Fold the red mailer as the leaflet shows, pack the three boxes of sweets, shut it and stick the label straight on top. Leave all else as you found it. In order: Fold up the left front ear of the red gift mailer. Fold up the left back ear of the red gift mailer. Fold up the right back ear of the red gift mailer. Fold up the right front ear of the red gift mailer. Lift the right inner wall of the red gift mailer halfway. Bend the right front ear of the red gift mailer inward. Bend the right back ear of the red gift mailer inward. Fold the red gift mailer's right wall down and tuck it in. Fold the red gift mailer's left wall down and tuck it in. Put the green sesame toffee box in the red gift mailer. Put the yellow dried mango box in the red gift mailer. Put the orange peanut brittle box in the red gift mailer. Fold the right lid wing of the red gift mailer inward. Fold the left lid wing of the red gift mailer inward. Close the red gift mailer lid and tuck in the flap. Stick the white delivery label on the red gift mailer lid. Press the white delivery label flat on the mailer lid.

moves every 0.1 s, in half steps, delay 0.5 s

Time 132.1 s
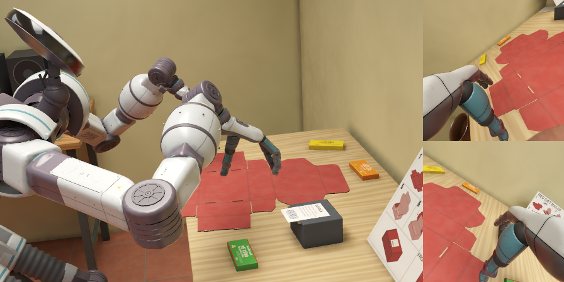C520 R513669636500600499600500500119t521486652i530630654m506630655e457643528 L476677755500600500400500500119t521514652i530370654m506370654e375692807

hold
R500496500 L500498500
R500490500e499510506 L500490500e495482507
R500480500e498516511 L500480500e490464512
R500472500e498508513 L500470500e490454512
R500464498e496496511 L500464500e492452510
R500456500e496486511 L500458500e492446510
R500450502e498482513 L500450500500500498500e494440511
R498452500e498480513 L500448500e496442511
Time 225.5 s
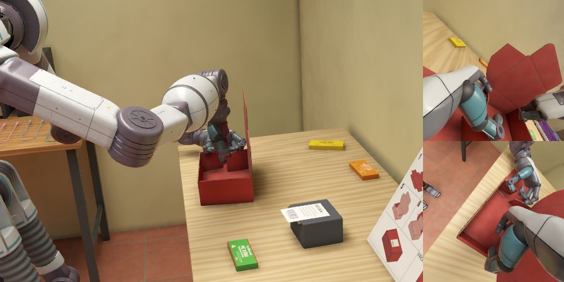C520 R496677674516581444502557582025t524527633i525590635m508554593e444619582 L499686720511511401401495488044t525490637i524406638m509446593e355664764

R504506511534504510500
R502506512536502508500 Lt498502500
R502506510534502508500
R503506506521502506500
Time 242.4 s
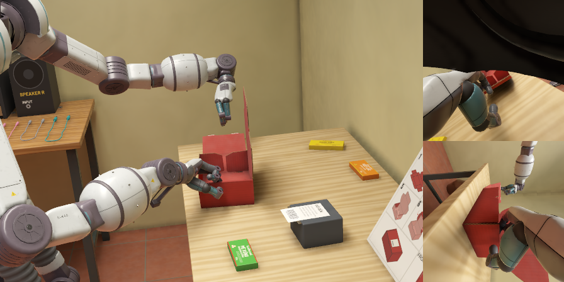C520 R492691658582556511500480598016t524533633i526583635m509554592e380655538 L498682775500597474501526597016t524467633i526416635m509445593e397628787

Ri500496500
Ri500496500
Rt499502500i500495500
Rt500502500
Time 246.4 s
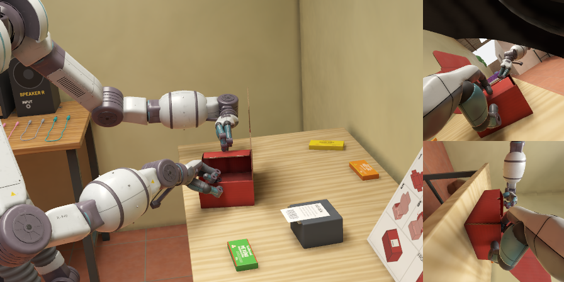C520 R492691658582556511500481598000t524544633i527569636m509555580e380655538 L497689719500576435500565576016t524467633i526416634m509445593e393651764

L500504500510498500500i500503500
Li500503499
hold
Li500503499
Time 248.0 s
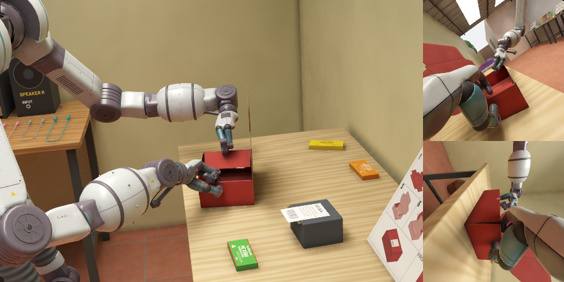C520 R492691658582556511500481598000t524544633i527569636m509555580e380655538 L498690719500589455500545589016t524467633i525416635m509445593e392648769

L498498500533500500500i500502500
L498498500531500501500
L500500500531500501500i500501500
L500504500532502497500i500500501
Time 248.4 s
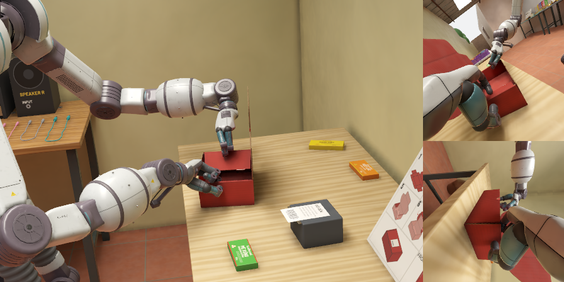C520 R492691658582556511500481598000t524544633i527569636m509555580e380655538 L498691719500596472500528596016t524467633i526417634m509445593e392646771

L500508500531502493500
Rt503513494m500501499 L500512502531502493500
L500512502531502493500i499499502
L500512502533502492500
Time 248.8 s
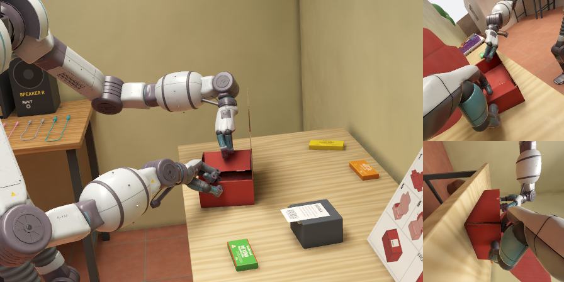C520 R492691658582556511500481598000t524544633i527569636m509555580e380655538 L497690719500600494500506600015t524467633i526418634m509445593e394643774

L498512502533502492500t500498500
L498510502531502493500t500499500i500501500
L500508502531502493500t501497499i501503499m500500498
L501506504531504493500m500501496
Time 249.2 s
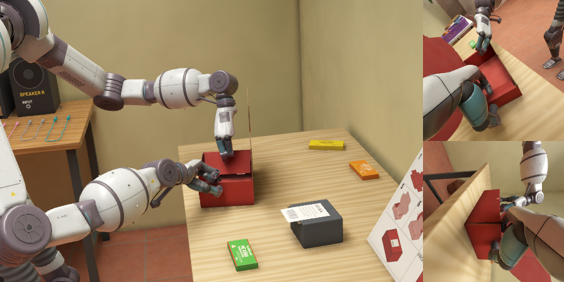C520 R492691658582556511500481598000t524544633i527569636m509556579e380655538 L498691720505598517501483598015t524467633i526418634m509445593e396640776

R502500498 L501508504531504493500
L499510506531506493500t500501500i500501500m500500499
Ri503486491 L499512506534506494500t499502501i499498502m500500502
L497514509535506494500t499503500i499497502m500499503
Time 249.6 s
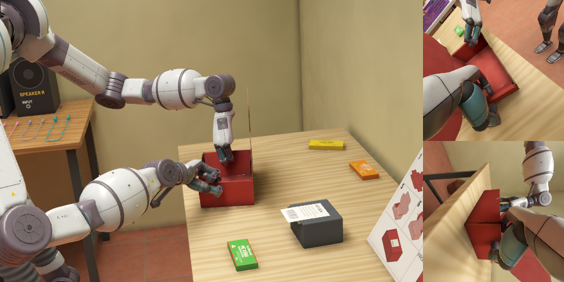C520 R492691658582556511500481598000t524544633i527569636m509556579e380655538 L498692721511591540500460592015t524466633i526417635m509445593e398639776

L498514511535506494500t499499499i499497503
L500512512532506495500t500495498i500500503m500500499
Ri500484490 L500510514530506495500t500493497i500502503m500500496
L501510516530506497500t500492497
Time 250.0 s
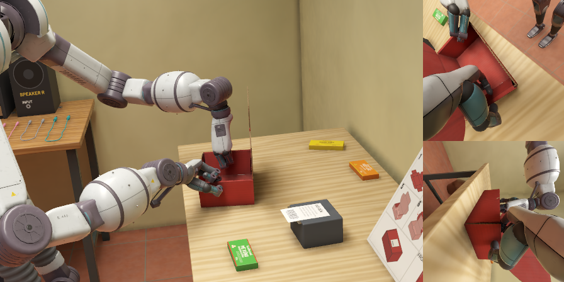C520 R492691658582556511500481598000t524545633i528570636m509556579e380655538 L498692721518579558500441581014t525467633i526418632m509446590e401638774

L501508518528506497500t500491496m500500496
L501508518520504499500t500489495i500503504m500500496
Lm500500496
Lt500488496i500504504m500500497
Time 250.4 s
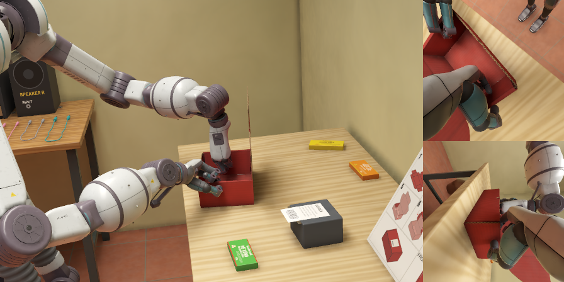C520 R492691658582556511501480598000t526546633i531570636m509556579e380655539 L498692721524564573500425566018t525470636i526417630m509446591e405638771

Lt500488495i500505503m500500498
Lt500487495m500500498
R503500491 Li500506503
Rt504510495 Lt500486495m500499498
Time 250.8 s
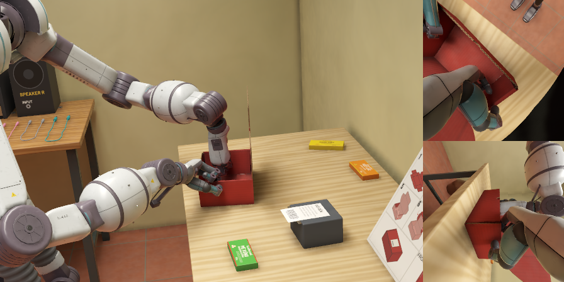C520 R492691659582556511501481598000t524546633i527571636m509556579e380655539 L498692721527553580500417555019t525471635i526417630m509445586e407637768

hold
Li500507502
L500506514502500500500t500489496i500504503m500501502
L501500508500500500500t500496498i499499504m500501507
L501498506512504500500t500504500i499493505m500500507
L501498504524506498500t500505500i498493504m500499508
L500500502530506497500t500506499i499492503m500500506
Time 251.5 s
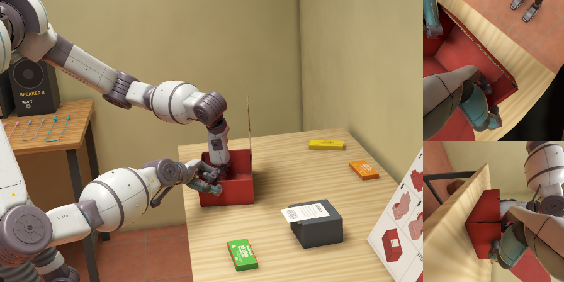C520 R492691659582556511500481598000t525546633i527571636m509556579e380655539 L498692721527553580500417555019t525470635i526417630m509445581e408637768

L502500502530506497500t500500499i499495504
L502504502532506499500t500498499i499496504
L500506500535504500500t500497500i499497505
L500508500536502500500
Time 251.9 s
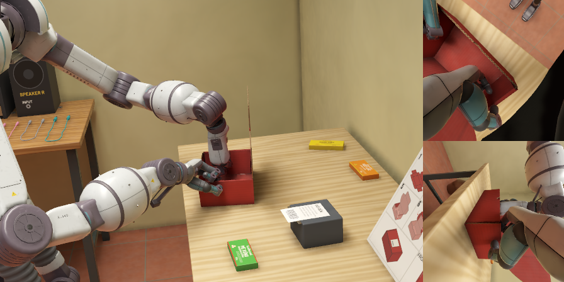C520 R492691659582556511500481598000t525546633i527571636m509556579e380655539 L498691721528550582500415552021t524471634i526415632m509445588e408637768

L500508502535502500500t500498500i499498503
L501512508522502500500t500496500i500503501
L502516514510502500500i500504501
L501518516t500496500i500504501
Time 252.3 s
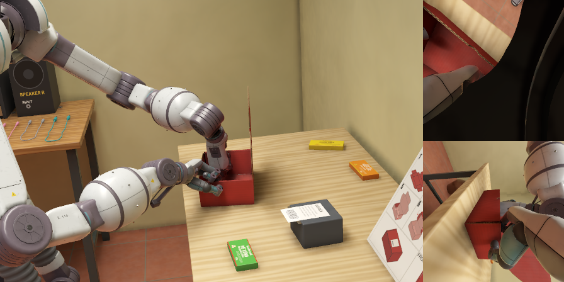C520 R492691659582556510501481598000t525546633i527571636m509556579e380655539 L498689720533531589500405532023t524473633i525412633m509446593e412637763

L499518516504500501500i500503501
L499520516t500498500
L501522516t500497500
Lt500501499i500498501
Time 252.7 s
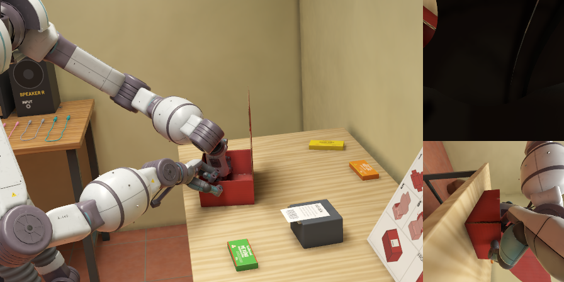C520 R492691659582556511501481598000t525546633i527571636m509556579e380655539 L498690718535514593500401515019t524470634i526416634m509446593e417638756

L499518518t500498500i499495502
Li499494502
Li499492503
Li499490503
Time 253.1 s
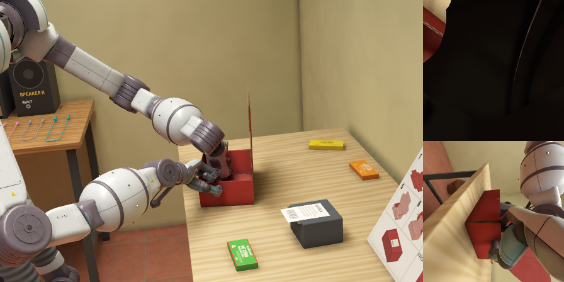C520 R492691659582556511501481598000t525546633i527571636m509556579e380655539 L498691718535516592500401516011t524466634i527424634m509446593e416638756

Li498489504
L499512516i498488504
L501498516506500499500t500503500i498483504
L500484514500500498500t500507501i497478503
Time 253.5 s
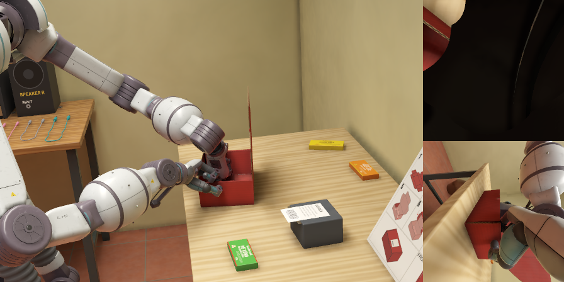C520 R492691659582556511501481598000t525546633i527571636m509556579e380655539 L498692718535517592501402518008t524464634i527426633m509446593e416638756

Rt503509496i504483489 L500484512t500508500i497476503
Li497480502
Li498485503
Lt500497500i499493503
L502514512t500495499i501505502
L500520514t500495500i501511502
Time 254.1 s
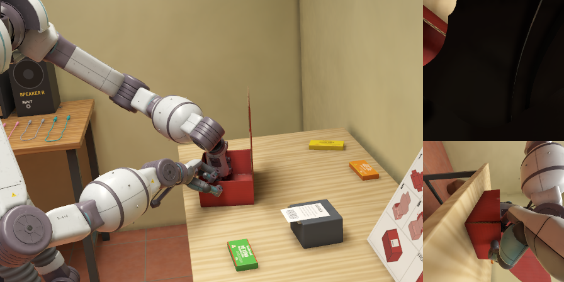C520 R492691659582557511501481598000t525546633i527571636m509556579e380655539 L498690719534519592501402520015t524466634i526417634m509446593e416638758

L501520516t500498500i501512502
L501520518t500501500i501509501
L501520518i500503501
L499520518t499500500i500500502
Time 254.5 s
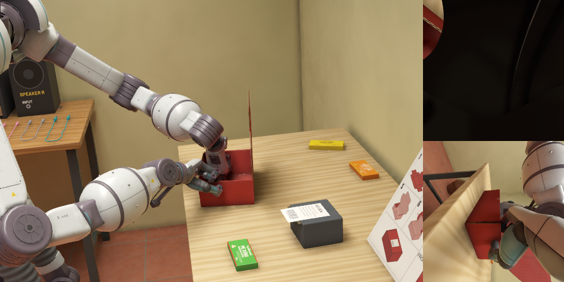C520 R492691659582556511501481598000t525546633i527571636m509556579e380655539 L498689719535518592500402519026t524471634i524405633m509446593e416637758

Lt500498500
Lt500499500i499497502
Lt500498499i499498501m500500499
L499514518t500498500i499495502m499500500
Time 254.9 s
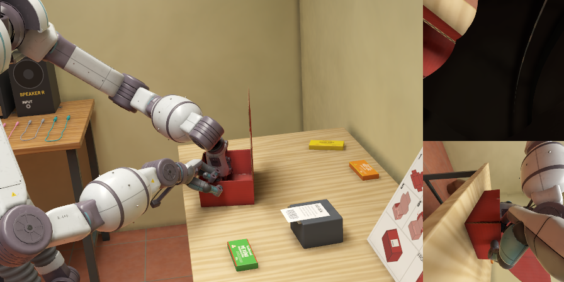C520 R492691659582556511501481598000t525546633i527571636m509556579e380655539 L498691718535520592500402521014t524467633i526419634m509446593e415638758

Li499494503m499500500
Li499493503m500500501
L499510518t500501500i498490503
L499496516504498499500t500504500i498485503
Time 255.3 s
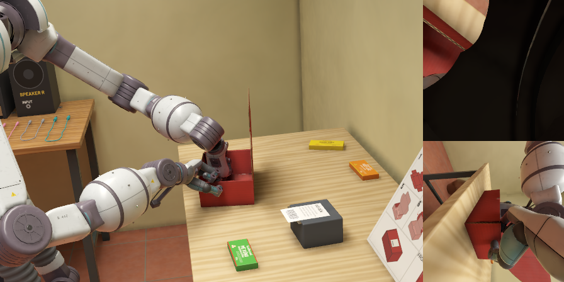C520 R492691659582556511501481598000t525546633i527571636m509556579e380655539 L498692718535521591501402522011t524466633i527424633m509446593e415638758

L499484516498500498500t500508500i497480503
L500486514i497481503
Li498484504
Li498488504
Lt500498500i499494503
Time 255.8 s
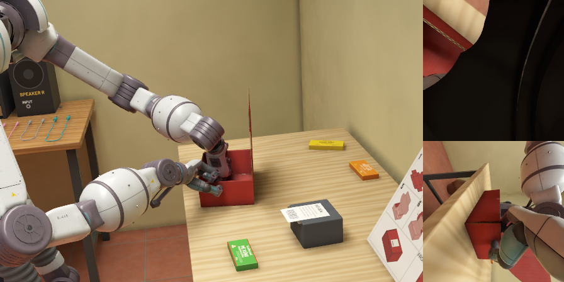C520 R492691659582556511501481598000t525546633i527571636m509556579e380655539 L498692718535521591501402522009t524464633i527424633m508446593e415638758

L502512512t500495500i500502502
L500518514i501506502
L500520514i501508502
L500520514t500499500i500503502
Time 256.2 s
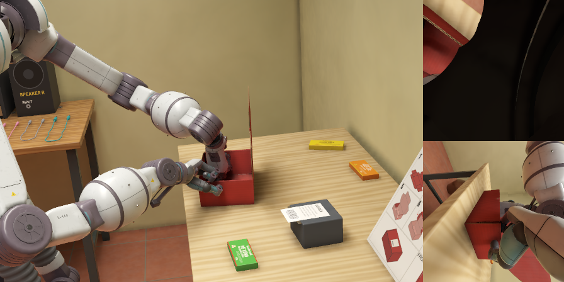C520 R492691659582556511500481598000t525546633i527571636m509556579e380655539 L498689719535523591500403525024t524472633i525410633m508446593e414637760

L501518516504500501500i500503502
L499518516t500499500i500502502
L499518516t500498500
Lt500499499m500500499
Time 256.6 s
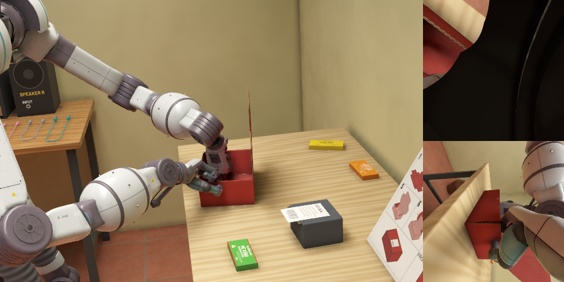C520 R492691659582556511500481598000t525546633i527571636m509556579e380655539 L498690719535523591500403524019t524468633i525412633m508446593e414638760

Lt500495498i500503500m500500496
Lt501492497i501505499
Rt502509496i504482488 Lt500499501i499496503m500500501
Li499493504
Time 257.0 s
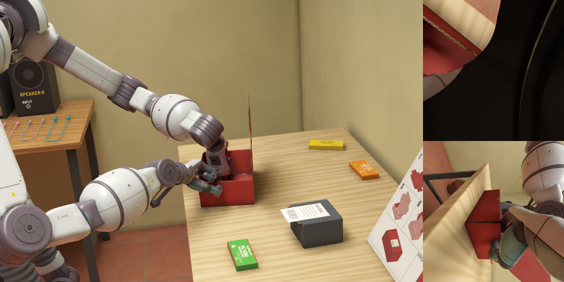C520 R492691659582556511500481598000t525546633i527571636m509556579e380655539 L498692719535524591500403526014t524467633i526420633m508446593e414638759

Rt501507497i503486491 L501506516t499505502i498490504
Rt501502499i501495497 L499492508510500500500t500506502i498487505
Rt500499500i499500500 L500476500t500504501i498488505
Ri500501500 L502472498498498500500t500504500i498487504
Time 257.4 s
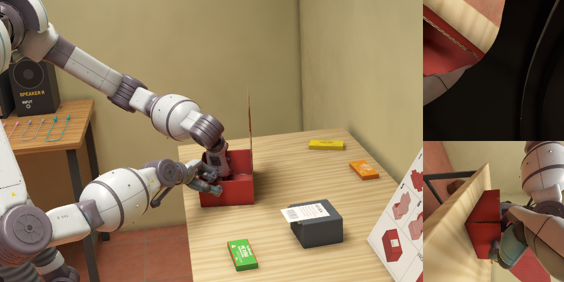C520 R492691659582556511500481598000t525546633i527571636m509556579e380655539 L498693719535525590501404526006t524462631i527425632m509446590e414638759

Rt500499500 L504476497484496501500t500504500i498489502
Rt500498500i500500499 L502478498474494502500t500504500
R498494500i500500499 L500480498472496501500
R498458500t500495500i499504499m500500501 L499480496472496501500i500500499
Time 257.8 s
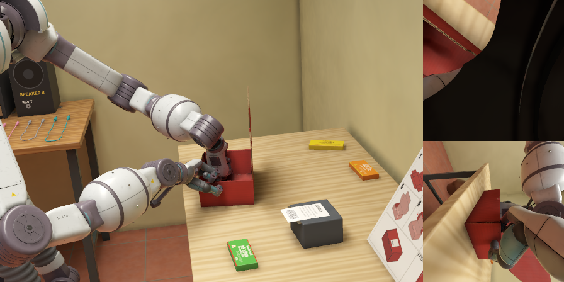C520 R492691659582556511501481598000t525546633i527571636m509556579e380655539 L498691719534523591500403524011t524464633i526422633m509446593e414638759

R500422498t500498500i500502499m500499504 L499482496472494503500t500504500i500498499
R498418490499500508500t500496500i500504499m500499506 L501478494470494505500i500499499
R495438485499502516500t500494500i500505500m500500507 L500478490466494506500i500499499
R497460480500506524500t500490501i499508500m500500507 L502476487465492506500i500501499
